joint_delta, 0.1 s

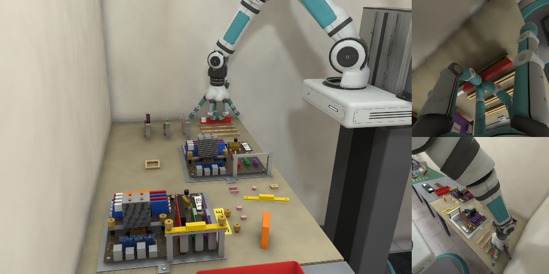R joints 34 34 115 -6 29 -118, 452 -283 833, 0 -6 -100, 2 100 -6, 6, tips 0 -10 132, 101 -33 139, 7 9 133, -7 9 133, -100 -33 140. Torso joints 673. Base. Camera 760 1122 1332, -17 -91 -38, -98 18 1

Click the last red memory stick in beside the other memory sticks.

R500487503502509498494t500504497i500500501m496496496r504496496l501500501 B500500500
